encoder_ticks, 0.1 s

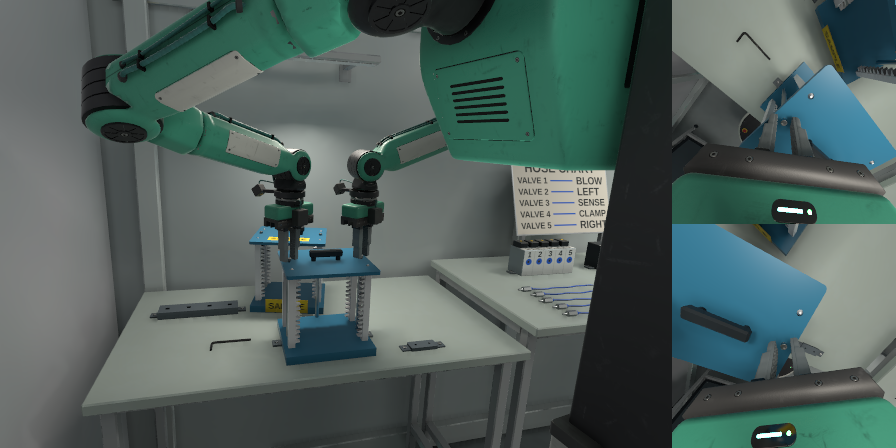R joints 76 9 -109 90 74 -69 -121, 507 47 226, 1 0 -100, 45 -89 1, 20. L joints 63 45 -91 102 66 -75 87, 532 221 225, 0 0 -100, 45 -89 0, 20. Torso joints 893. Base. Camera -314 464 499, 90 -38 -22, -38 -92 3
2914,2153,808,3070,2895,1258,670,20,2766,2559,1015,3208,2802,1193,3039,20,893,0,0,2048

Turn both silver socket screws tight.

2923,2150,795,3071,2905,1268,601,20,2758,2560,1026,3208,2799,1188,3108,20,893,0,0,2048
